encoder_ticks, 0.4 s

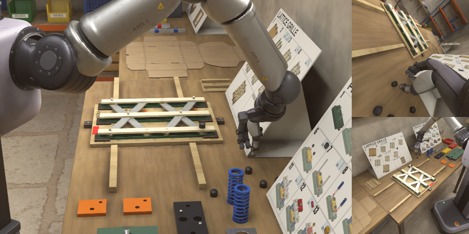R joints 155 44 -44 97 36 -49 -130, 357 -431 62, 0 0 -100, 70 71 0, 26, tips 13 20 105, 20 59 106, 5 59 105, -8 34 55. Torso joints 728. Base. Camera -737 -766 628, 83 39 -40, 43 -90 1
3811,2550,1550,3153,2458,1486,563,26,13,20,105,20,59,106,5,59,105,-8,34,55,728,0,0,2048

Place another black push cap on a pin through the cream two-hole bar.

3787,2580,1563,3137,2458,1499,547,26,13,20,105,20,59,106,5,58,105,-8,34,55,728,0,0,2048
